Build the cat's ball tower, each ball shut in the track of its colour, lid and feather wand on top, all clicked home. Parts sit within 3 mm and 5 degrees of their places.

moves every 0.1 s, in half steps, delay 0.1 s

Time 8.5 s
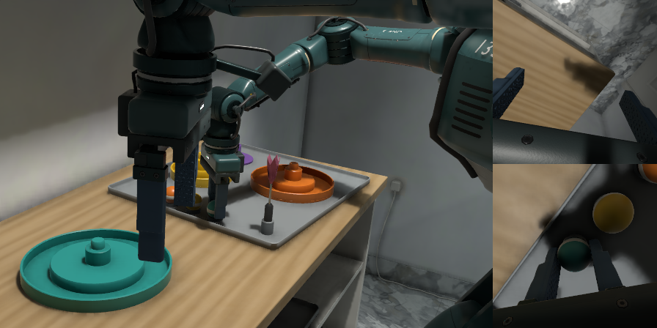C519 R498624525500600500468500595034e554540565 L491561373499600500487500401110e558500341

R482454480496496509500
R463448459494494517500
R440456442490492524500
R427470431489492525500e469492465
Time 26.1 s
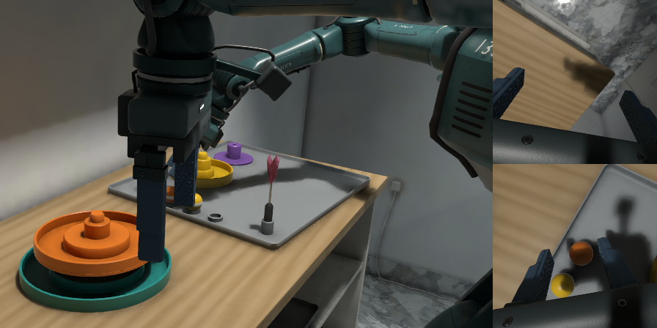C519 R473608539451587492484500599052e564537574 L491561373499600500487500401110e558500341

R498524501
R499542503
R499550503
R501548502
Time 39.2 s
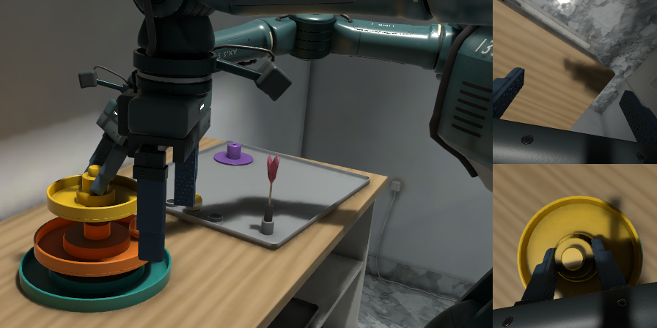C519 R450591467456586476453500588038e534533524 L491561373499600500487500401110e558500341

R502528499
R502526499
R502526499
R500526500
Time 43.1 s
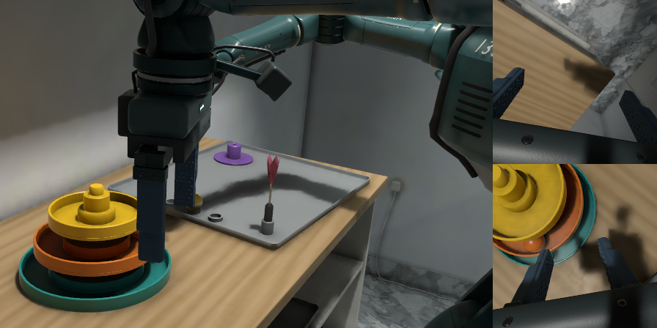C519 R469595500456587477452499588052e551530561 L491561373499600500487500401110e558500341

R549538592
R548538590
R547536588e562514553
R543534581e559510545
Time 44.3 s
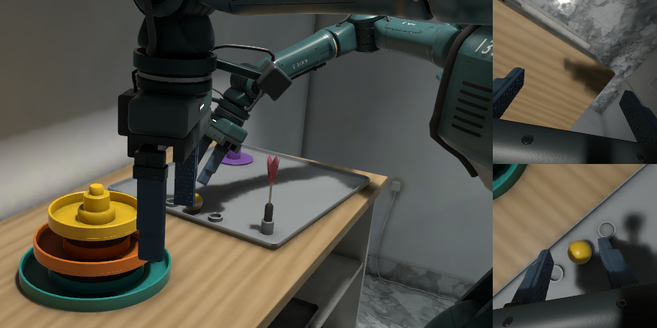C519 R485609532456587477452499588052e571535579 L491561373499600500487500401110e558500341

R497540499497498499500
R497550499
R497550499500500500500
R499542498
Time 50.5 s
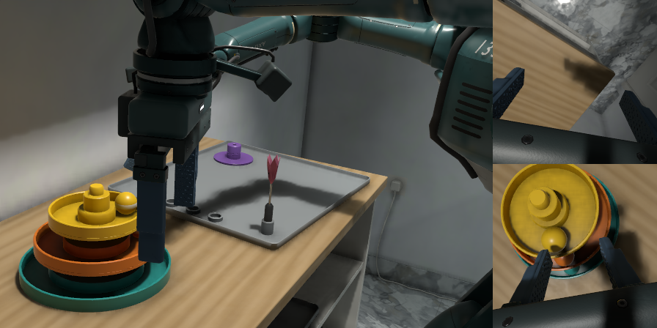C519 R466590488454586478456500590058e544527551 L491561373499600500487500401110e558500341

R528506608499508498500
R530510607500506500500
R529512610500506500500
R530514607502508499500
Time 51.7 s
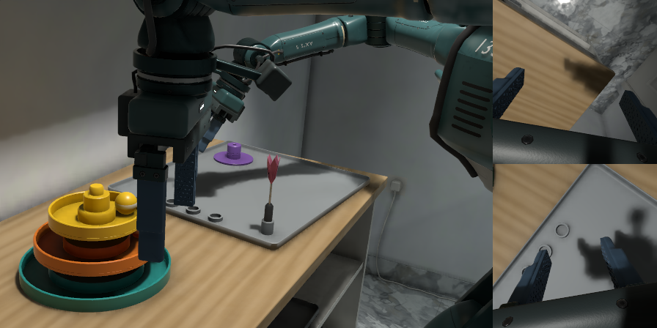C519 R485598556452587485471500596058e582533584 L491561373499600500487500401110e558500341

R529516605500506500500
R528516608500506500500
R528516608500508500500
R529516605500508500500e530504508
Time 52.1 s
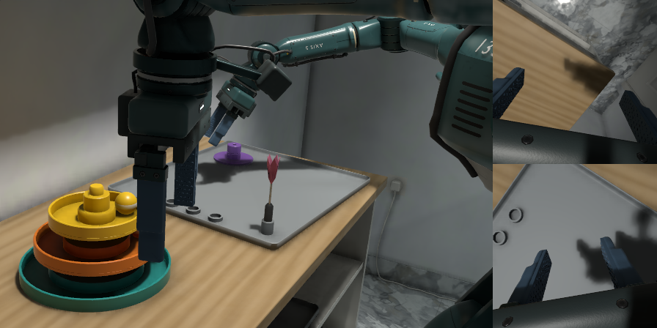C519 R492602579452587488475500597058e591536587 L491561373499600500487500401110e558500341

R528516608500508500500e521502509
R528518608500508500500
R528518608502508499500
R527516602502506499500
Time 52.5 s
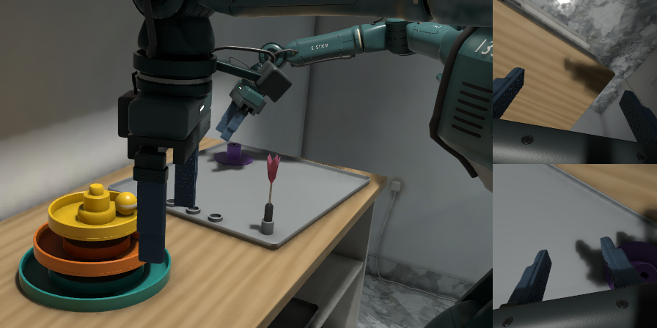C519 R498605602451587490481500598058e595537588 L491561373499600500487500401110e558500341

R526514595500506500500
R521510573500506500500
R514508549
R507504524
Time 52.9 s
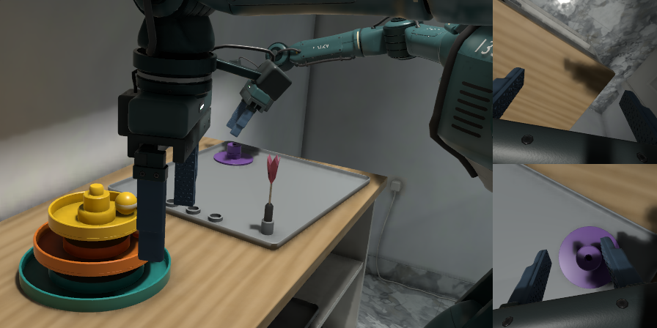C519 R503608617451587492484501599058e593539588 L491561373499600500487500401110e558500341

hold
hold
hold
R500512500
R501526502
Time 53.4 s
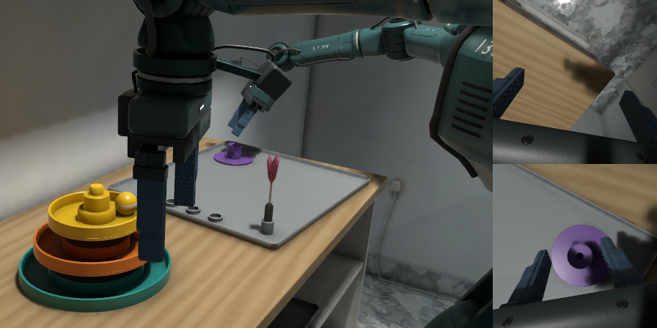C519 R503608618451587492484500599058e593540588 L491561373499600500487500401110e558500341

R499542503
R498552501
R500552500
R500544500501502502500
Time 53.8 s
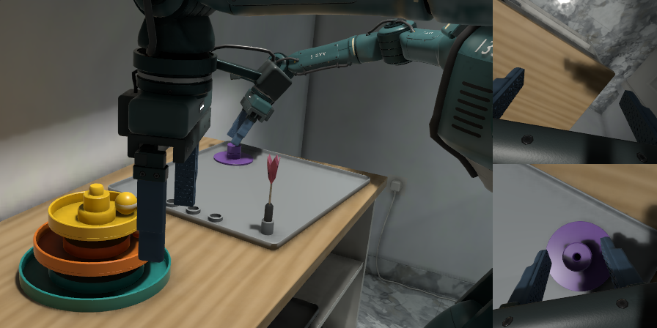C519 R503617619451587492484500599058e590544587 L491561373499600500487500401110e558500341

R500532500
R500524500
hold
hold
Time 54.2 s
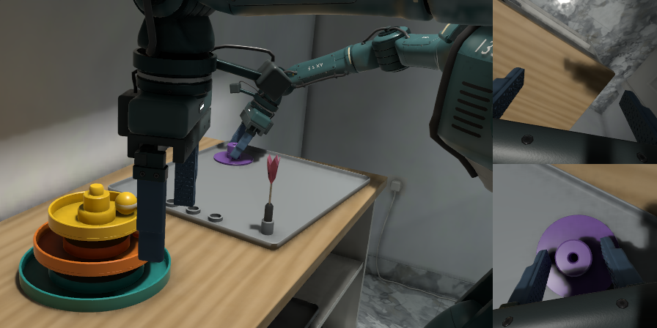C519 R503624619450587493485500599058e588546586 L491561373499600500487500401110e558500341

R500500500
R500500500500500500460
R500500500500500500460
R500500500500500500460
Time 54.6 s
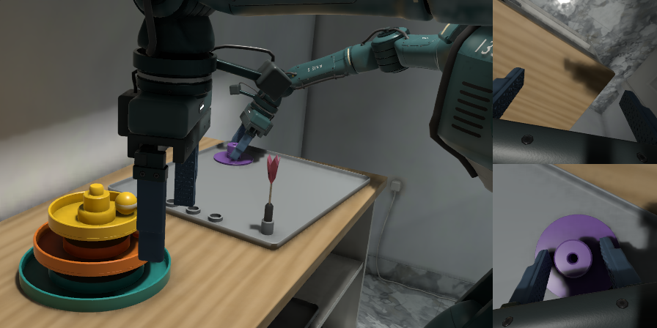C519 R503624619450587493485500599047e588546586 L491561373499600500487500401110e558500341

R500500500500500500460
R500500500500500500462
hold
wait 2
R500484500
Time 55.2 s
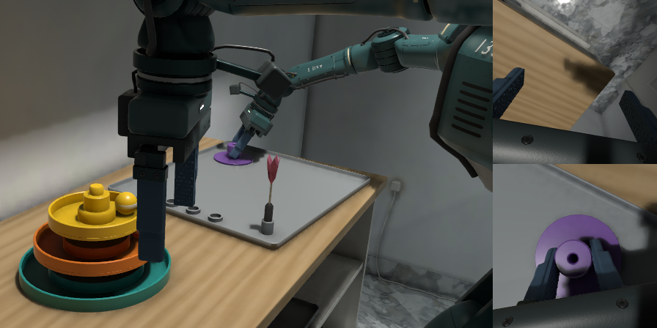C519 R503624619450586493485500599035e588546586 L491561373499600500487500401110e558500341

R499466494500498500500
R490452466500496500500
R478448437500496500500e518464508
R471452415499494498500
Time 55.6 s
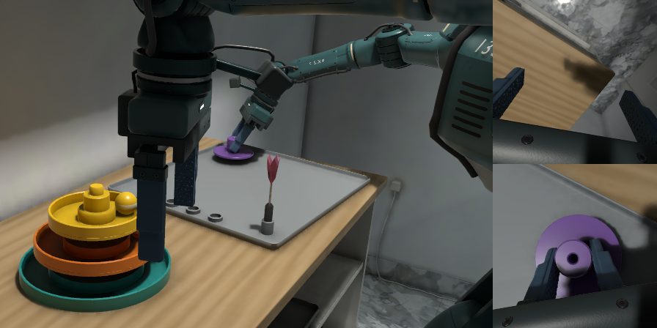C519 R502616614450586492483500599035e592541587 L491561373499600500487500401110e558500341

R469458405499494498500
R469464400500492500500
R466466398500492500500
R466468398500494500500
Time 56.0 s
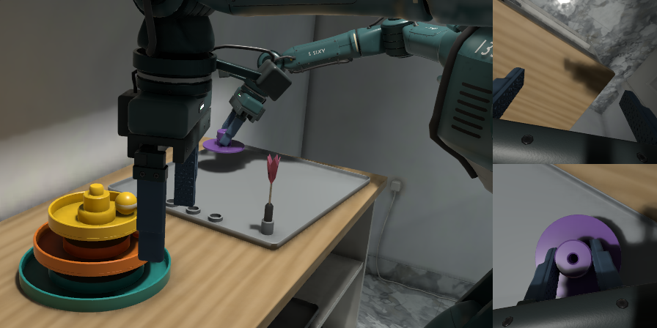C519 R495608594451587490479499598035e591537587 L491561373499600500487500401110e558500341

R466470398500494500500
R467472397500494500500e466484489
R466472395498492501500e463480487
R466472398500492500500
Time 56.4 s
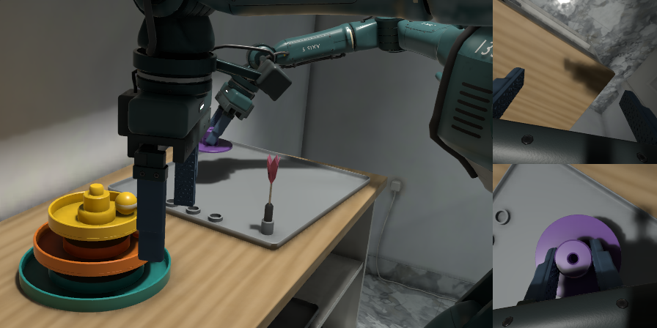C519 R487602572452587488475499597035e585533585 L491561373499600500487500401110e558500341

R466474398500492500500
R465474396500494500500
R466474398500494500500
R466474398500494500500e445480467
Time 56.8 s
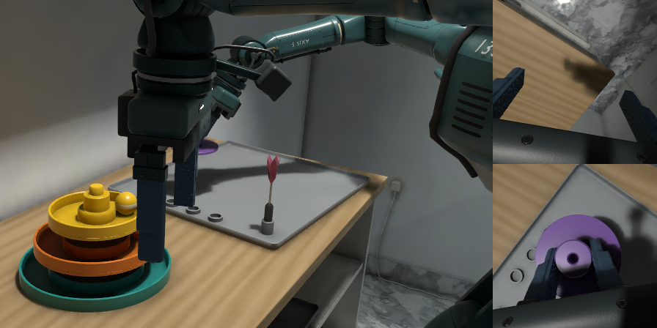C519 R480596551452587486470499595035e574530580 L491561373499600500487500401110e558500341

R467474397500492500500e442478462
R467474397500492500500e438480455
R466476398498494501500
R465478396498494501500
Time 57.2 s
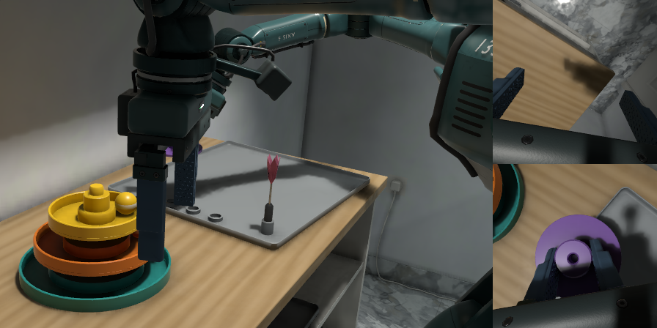C519 R472591529453587483465499594035e561526571 L491561373499600500487500401110e558500341

R466476395500494500500
R466476395500494500500
R465476396500492500500
R466480398500492500500e449488425
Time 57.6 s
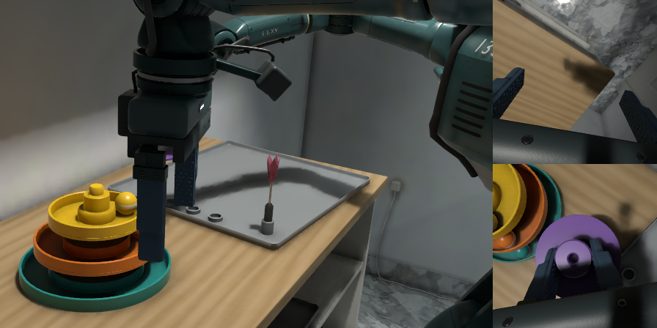C519 R465586507454587481461500592035e549525558 L491561373499600500487500401110e558500341

R465480396500494500500
R465480396501494502500
R466482395500494500500
R467486400498494501500
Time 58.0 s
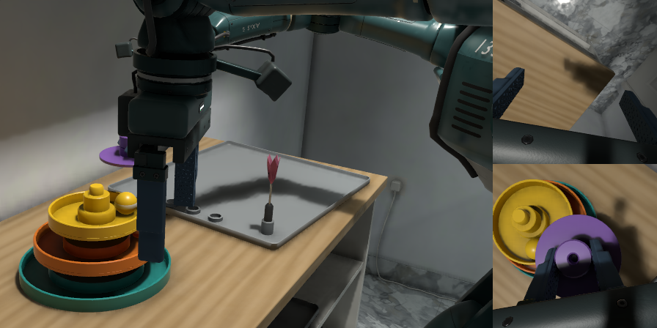C519 R457582485455587479456499590035e539524540 L491561373499600500487500401110e558500341

R469492407499494503500
R477502430499494503500
R486510455
R492508482
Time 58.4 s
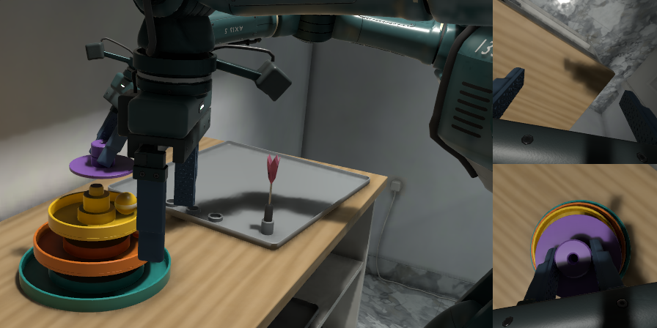C519 R452581468456587477453500588035e535526525 L491561373499600500487500401110e558500341

R497502495500500500500
hold
hold
R498514501
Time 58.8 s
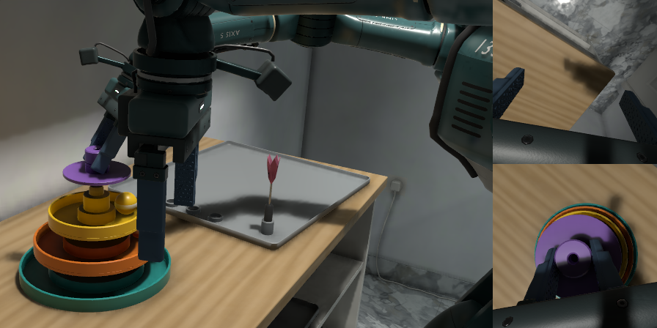C519 R451582467456587476452500588035e535527524 L491561373499600500487500401110e558500341

R497526502
R497532502
R498526501
R500526500
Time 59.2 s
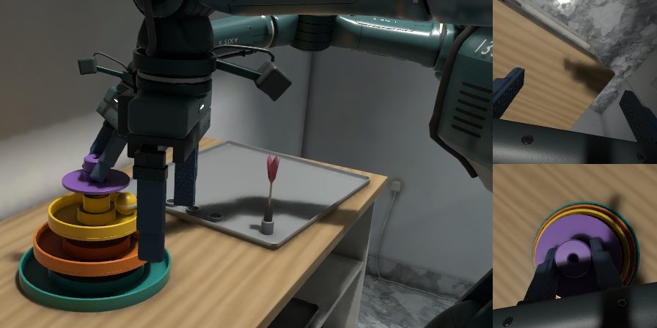C519 R450587467456587476452500588035e534530524 L491561373499600500487500401110e558500341

R500526500
R500526500
R500528500
R500536500
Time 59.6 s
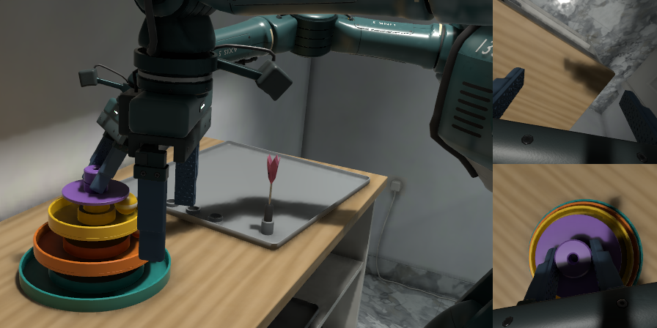C519 R450590467455586476453500588035e534532524 L491561373499600500487500401110e558500341

R500540500
hold
R500538500
R500526500503500496500
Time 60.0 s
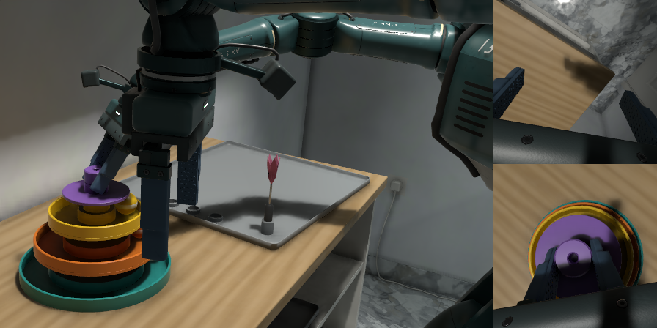C519 R450590467454586476453500588035e534532524 L491561373499600500487500401110e558500341

R500512500
R500500500
R500492500
R499488498
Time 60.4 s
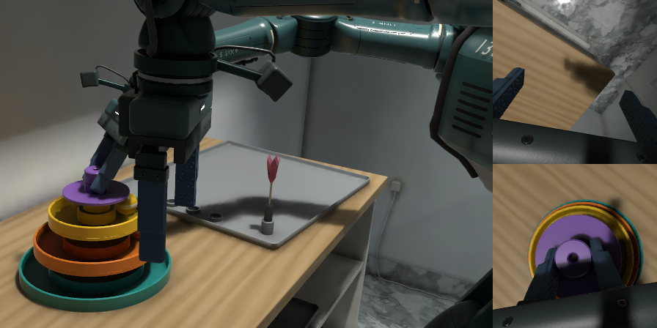C519 R450590467455586476453500588035e534531524 L491561373499600500487500401110e558500341

hold
hold
hold
R500496500498500501517
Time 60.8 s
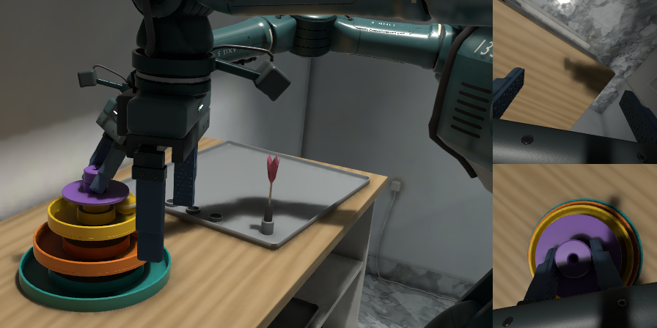C519 R450590467456587477452500588035e534531524 L490561373499600500487500401110e558500341

R501502502
hold
hold
hold
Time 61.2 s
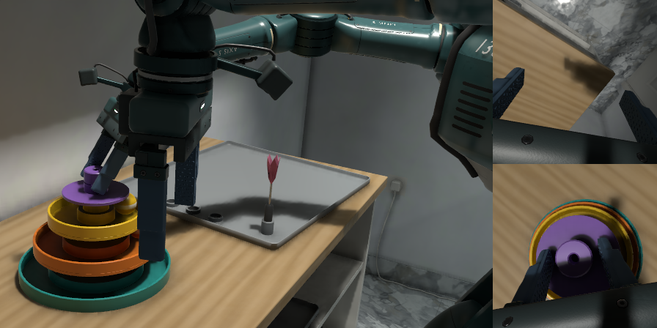C519 R450590467456586476452500588052e534531524 L491561373499600500487500401110e558500341

hold
hold
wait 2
R500484500
R503462501
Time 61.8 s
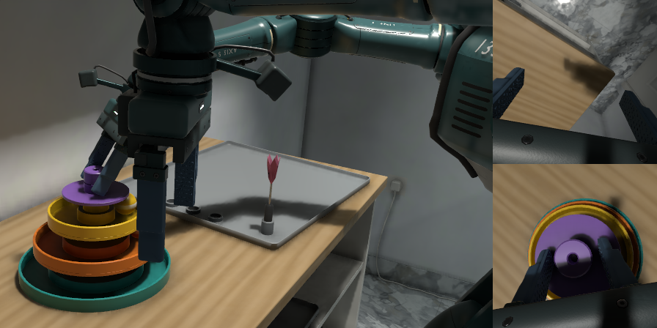C519 R450589467456587476452500588052e534531524 L491561373499600500487500401110e558500341

R511434508499496503500
R523422517497492504490
R547432538498486505500e529450580
R573456556497484506500
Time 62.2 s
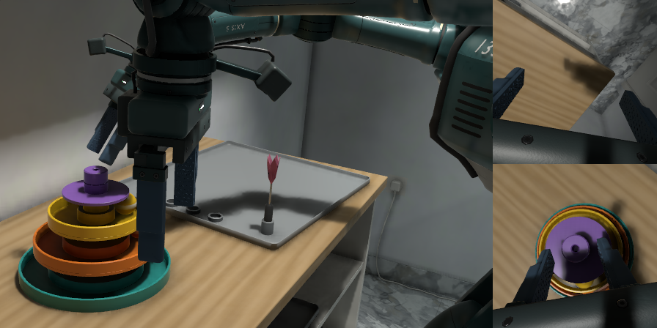C519 R455575471455585473448499585042e537522534 L491561373499600500487500401110e558500341

R587476566494482506500
R591484568494482506500
R588488567494482506500
R590488566494480506500
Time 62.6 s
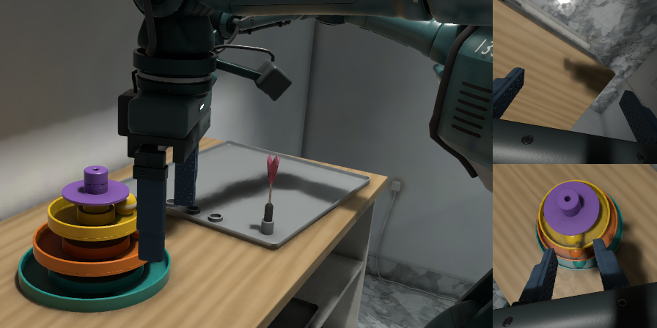C519 R474571484454581464438499578042e550519558 L491561373499600500487500401110e558500341

R591490568494480506500
R590490566494482506500
R591490568493482504500
R590488566495480503500
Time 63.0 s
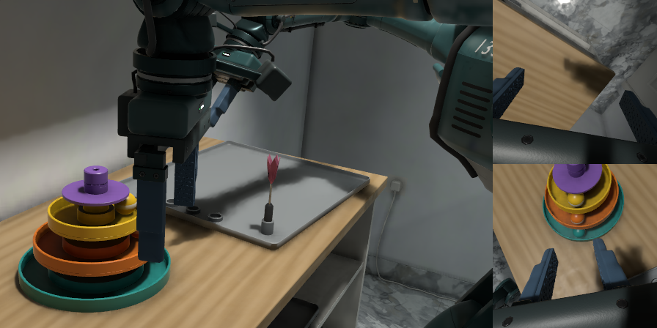C519 R493568499456577455428499569042e570523577 L491561373499600500487500401110e558500341

R590490566495480503500
R590492566493482504500
R588506567493482504500
R583524561493480504500
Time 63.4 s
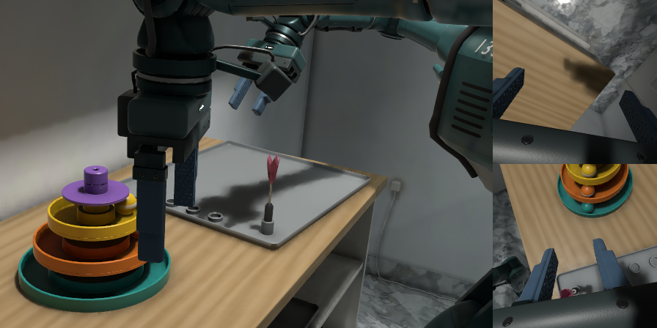C519 R512567512459574446420499559042e593530588 L491561373499600500487500401110e558500341

R569556549493480504500
R550584536491482505500
R534604524492482502500
R522608515492482502500
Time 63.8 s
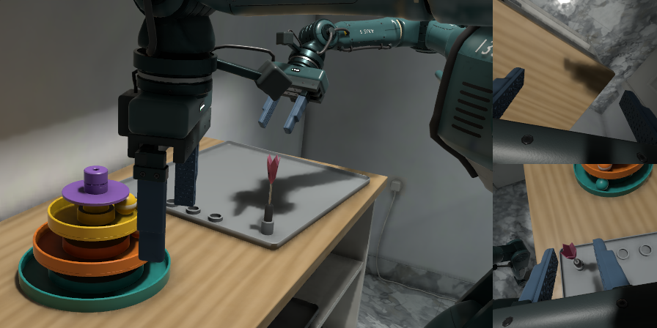C519 R523582520465569437412499548042e608536590 L491561373499600500487500401110e558500341

R514608508492482502500
R509600504493484504500e475512500
R505578502495488503500e471508498
R502552499497492502500
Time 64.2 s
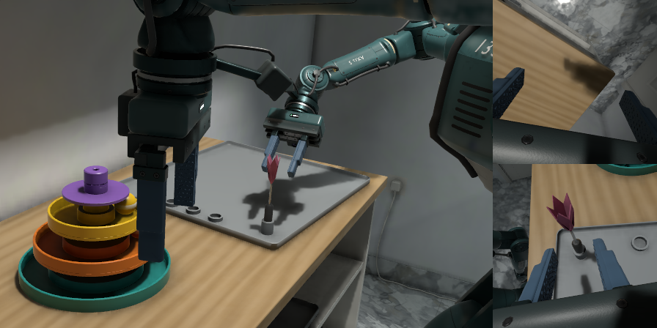C519 R526602521471565429407500538042e604539590 L491561373499600500487500401110e558500341

R500528500
hold
hold
hold
hold
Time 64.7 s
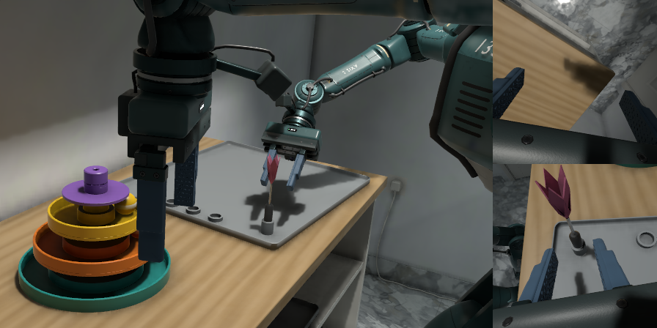C519 R526606521472564428407500536042e603539589 L491561373499600500487500401110e558500341

R499508494
R496520484
R492534473
R489540467
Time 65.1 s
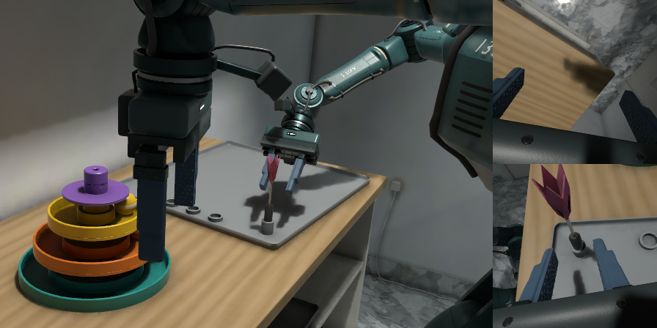C519 R525610518472564429407500536042e599541589 L491561373499600500487500401110e558500341

R489538467
R489532472
R493524479
R495516487
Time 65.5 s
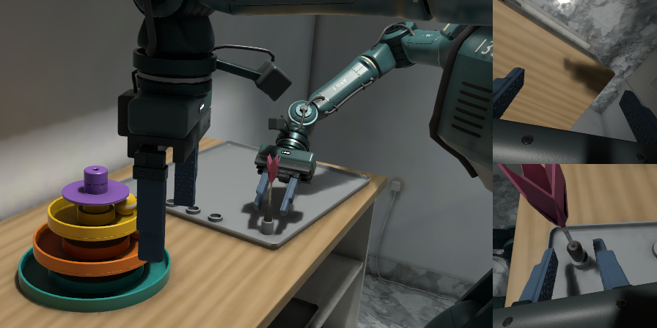C519 R522617512472564428407500536042e592544587 L491561373499600500487500401110e558500341

R499508494
R499502498
hold
R500500500500500500460
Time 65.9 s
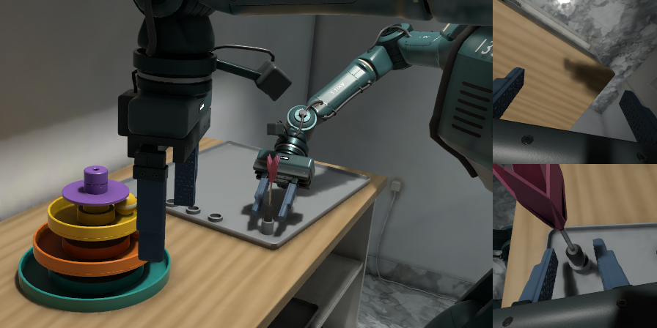C519 R522618512472564429407500536042e591544587 L491561373499600500487500401110e558500341

R500500500500500500460
R500500500500500500463
hold
hold
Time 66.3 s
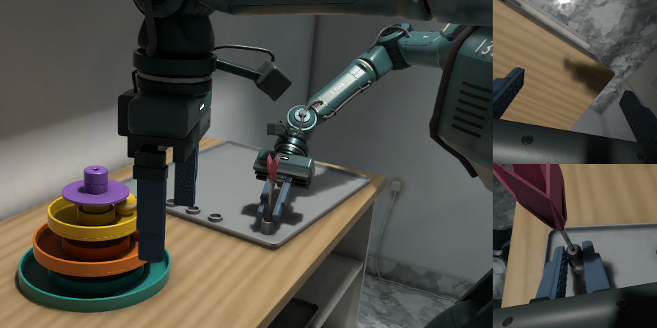C519 R522618512472564429407500536015e591544587 L491561373499600500487500401110e558500341

hold
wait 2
R500482500
R499460498
R493430495500502500500
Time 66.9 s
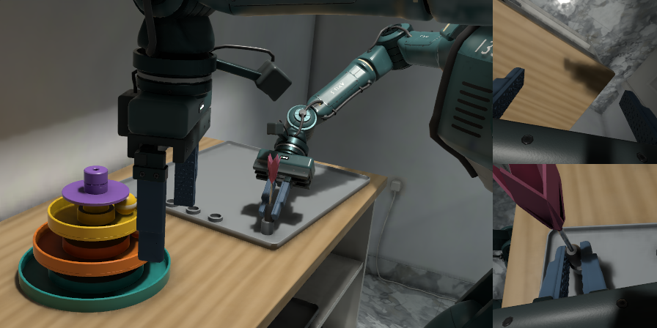C519 R522615511472564429407500536014e592543587 L491561373499600500487500401110e558500341

R482410489500504500500
R461406476500506500500e480464497
R441412460500506500500
R426428450500506500500
